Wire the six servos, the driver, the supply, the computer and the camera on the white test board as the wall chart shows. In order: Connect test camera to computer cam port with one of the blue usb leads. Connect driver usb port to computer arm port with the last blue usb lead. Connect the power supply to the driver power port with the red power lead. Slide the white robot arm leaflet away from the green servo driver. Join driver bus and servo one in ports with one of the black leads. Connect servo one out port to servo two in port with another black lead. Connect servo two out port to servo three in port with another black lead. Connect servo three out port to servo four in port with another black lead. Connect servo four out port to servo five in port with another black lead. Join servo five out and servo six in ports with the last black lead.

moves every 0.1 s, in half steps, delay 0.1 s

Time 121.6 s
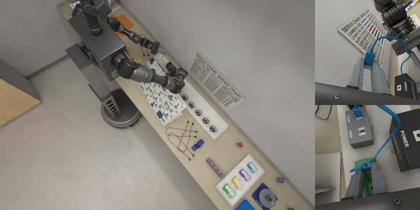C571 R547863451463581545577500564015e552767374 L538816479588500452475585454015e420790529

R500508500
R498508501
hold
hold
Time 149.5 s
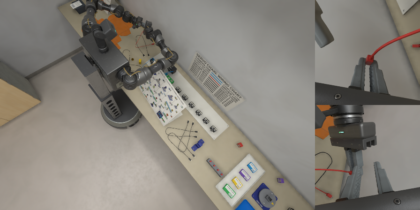C571 R491801545483543588529416547026e544774434 L496819554589545496456589513010e374774569

R494560513501500497500e485542505 L482516526469476492500
R495558515503500497500e486542503 L482522528469476492500
R493558515 L480526528469474492500
R494556519501500497500 L479528529469476492500
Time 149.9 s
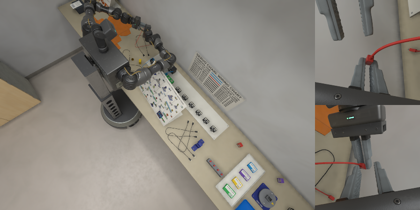C571 R489813548483543589527415546026e541782435 L492823560592540502461591486010e369777568

R493552522501500497500 L478530527471476491500
R494542525 L481528524474480492500
R494532525 L484526521478482493500
R497518522 L489518517483488495500
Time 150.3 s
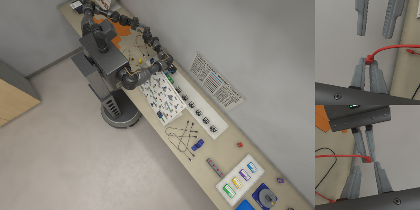C571 R488823553484542589526415545026e536789437 L488829565593536509470587462010e365781566

R497512514 L491514512488492496500
R498506507 L496506506495496498500
hold
hold
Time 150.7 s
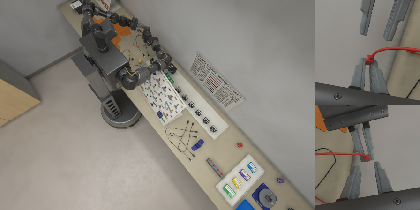C571 R487825555484542589526415545026e534791440 L486831567593534512474585455010e363784565

L499500498
hold
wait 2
R501506508
R500510519
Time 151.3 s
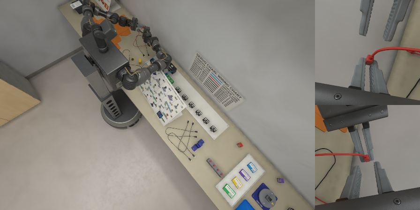C571 R487825555484542589526415545026e534791440 L486831567593535512474585455010e363784565

R498514524
R499514526
R498514524
R499514520500502500500
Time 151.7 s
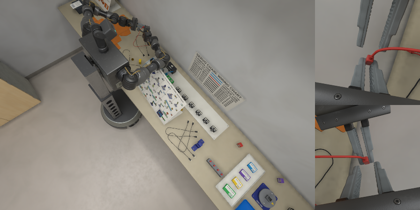C571 R487827560484542589526414545026e530791442 L486831567593535512474585455010e363783565

R499512515
R496512512
R496508508
hold
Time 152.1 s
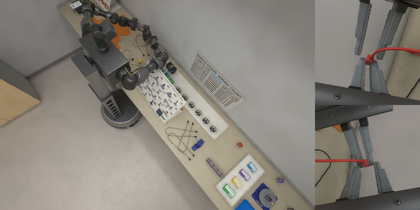C571 R487828563485542589526414545026e527792445 L486831567593534512474586455010e363784565

hold
R500506500500500500474
hold
R498506501
hold
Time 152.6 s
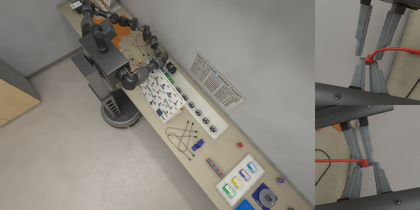C571 R487829563485542590525414544016e527792445 L486831567593534512474586455010e363784565

hold
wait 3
L501502502498500501514
L501502502498500501512
R499502503501500502500
